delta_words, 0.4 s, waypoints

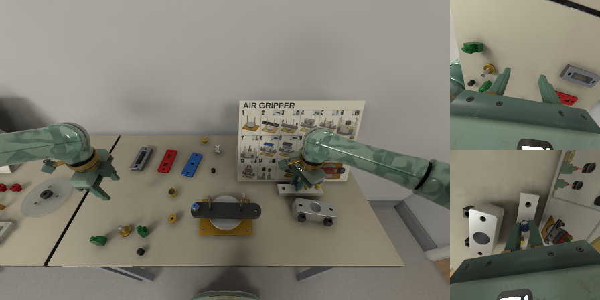R 252 543 326, 0 100 0, -39 0 92, 17. L -361 490 286, 0 100 1, 0 -1 100, 59. Base. Head 0 48. Camera 593, 0 74 67, 100 0 0

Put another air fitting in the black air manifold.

R left 1 up 12 tipaway 0 close 17 L right 0 B500500500
